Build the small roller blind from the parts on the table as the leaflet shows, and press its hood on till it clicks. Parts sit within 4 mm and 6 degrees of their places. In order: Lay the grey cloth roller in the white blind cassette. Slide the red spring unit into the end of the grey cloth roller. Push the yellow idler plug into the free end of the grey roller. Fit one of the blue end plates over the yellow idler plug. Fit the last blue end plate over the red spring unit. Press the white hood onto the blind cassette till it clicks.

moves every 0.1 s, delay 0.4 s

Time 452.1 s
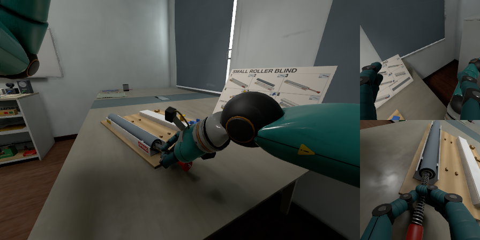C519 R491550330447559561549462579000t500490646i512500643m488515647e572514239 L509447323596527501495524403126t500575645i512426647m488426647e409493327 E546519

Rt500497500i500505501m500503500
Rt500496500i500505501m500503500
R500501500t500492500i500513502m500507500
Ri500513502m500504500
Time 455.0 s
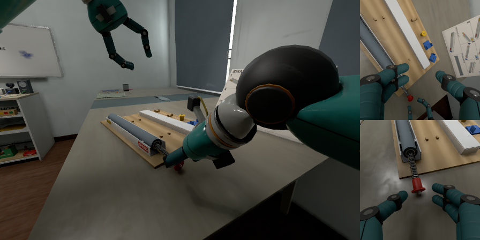C519 R504547317466572561584495553042t500470646i512529647m488529647e576521231 L467492361538582543585451519044t500534646i512473647m488473647e390489312 E546519

L477528523499463498500t500503502i500493502m500493502
L476528523501463497500
L476528524504463497500
L477528524505463497500
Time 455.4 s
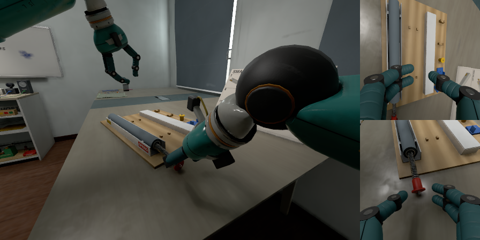C519 R504547317466572561584495553042t500470646i512529647m488529647e576521231 L456504372513586550561454565025t500523644i512481645m488481645e389488311 E546519

L477529524507464497500
L477529524510465497500e510504509
L477529524512465497500e510497511
L478528523513466497500e511489514
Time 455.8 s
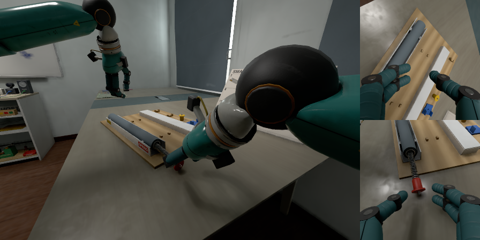C519 R504547317466572561584495553042t500470646i512529647m488529647e576521231 L444517382487584553515449585033t500525645i512475647m488475647e390489312 E546519

L481525520513471497500e512490514
L485520516511478498500e511495511
L492511509506488499500e506496506
hold
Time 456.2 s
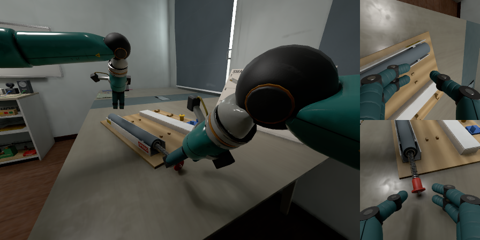C519 R504547317466572561584495553042t500470646i512529647m488529647e576521231 L433530393462577552470437571034t500526645i512475647m488475647e394489317 E546519

L500501499
L500500499500500500500
hold
R500501500 L500501499
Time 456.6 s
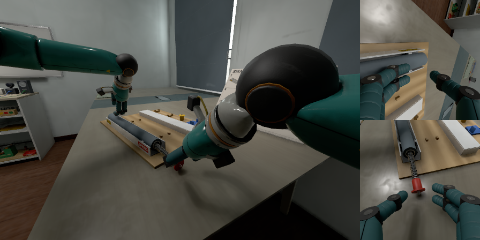C519 R504547317466572561584495553042t500470646i512529647m488529647e576521231 L427536399450571550452429551034t500526645i512475647m488475647e399486322 E546519

R498507502 L500507498
R495514503 L500512496
R494517503 L500509497500500499500
R495515503 L501503499
R497509502
R499503501 L500501500
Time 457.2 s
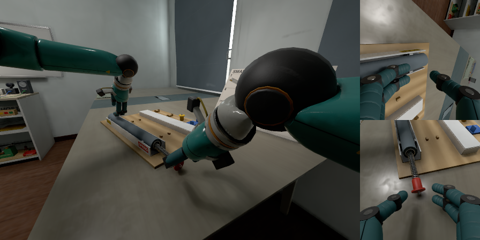C519 R504549317466572561584495553042t500470646i512529647m488529647e575522230 L427538398450570550452429551034t500526645i512475647m488475647e399487321 E546519

hold
Rt500505500i500495500m500495500 Lm500498500
Rt500513500i500488500m500487500 Li500498500
Rt500513500i500488500m500487500 Lm500497500
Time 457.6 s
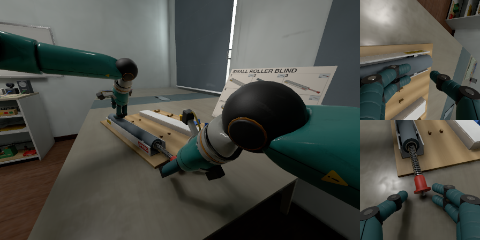C519 R502554318466572561584495553042t500470646i512529647m488529647e573523230 L427539397450571550451429551032t500526645i512476646m488476646e399488321 E546519

Rt500503499i500497499m500497499 Li500497501m500497501
Rt500503498i500496498m500499498
Rt500507496i500493497m500497498 Lm500496501
Rt500509496i500492497m500495498 Li500497501
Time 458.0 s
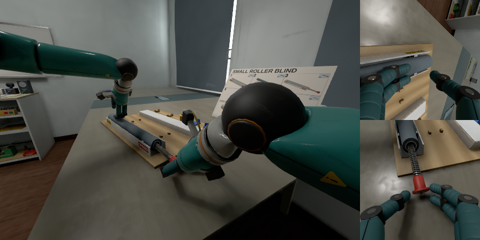C519 R502554318466572561584495553028t500477646i512522647m488522647e573523230 L427539397450571550451430551032t500526645i512476646m488476646e399488321 E546519

Rt500510496i500490497m500494498 Li500496501m500496501
R499500501t500509498m500496499
R496497506t500508498i500489497
R492494511i500488497 Lm500496501
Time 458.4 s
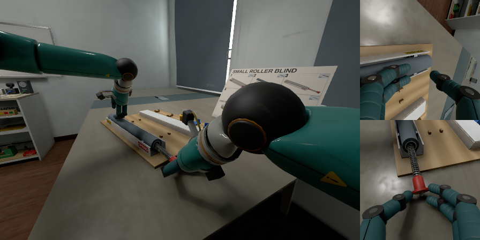C519 R502554318466572561584495553022t500480644i512522647m488516645e573523230 L427539397450571550451429551033t500526645i512476646m488476646e399488321 E546519

R487493515m500499500
R484495518
R481496520
R481497519 Li500496500m500495501
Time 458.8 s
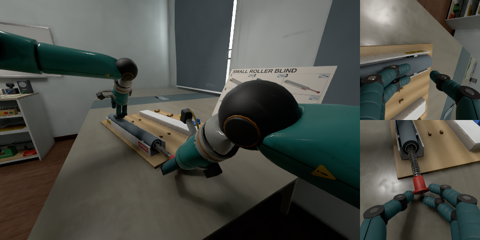C519 R501553320466572561584495553020t500481645i512523647m488512644e573523231 L427539397450571550451429551033t500526645i512476647m488476646e398488321 E546519

R488498512
Li500495500
Li500496501
R500500500 Li500496501
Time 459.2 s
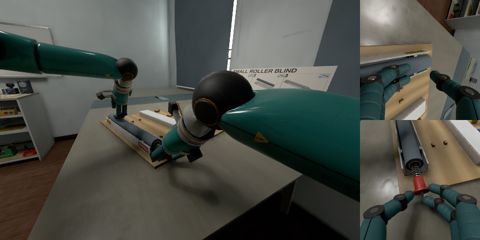C519 R493551328466572561584495553019t500481645i512523647m488512644e566520238 L427539397450571550451429551033t500526645i512476647m488476646e399488321 E546519

hold
R499500502
R497499503
R496498503i500487496
R496499503
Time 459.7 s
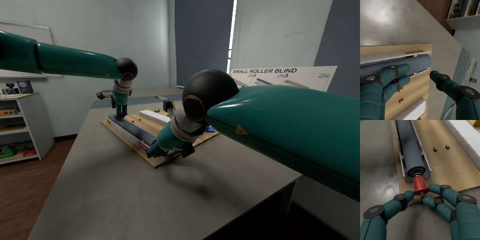C519 R491551330466572561584494553019t500481645i512523647m488512644e562518241 L427539397450571550451429551034t500526645i512475646m488475646e398488321 E546519

R496499505 Li500496502m500495502
R495500506
R494500506
R493500506 Lm500495501
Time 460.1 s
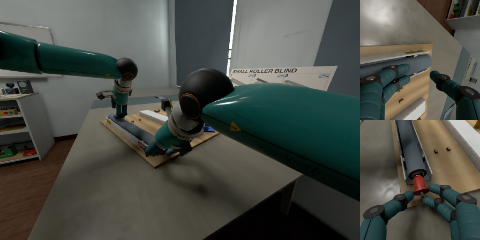C519 R490551331466572561584494553019t500481645i512523647m488512644e561518242 L427539397450571550451429551034t500526645i512475646m488475646e399488321 E546519

hold
R498500501
Lm500495500
hold
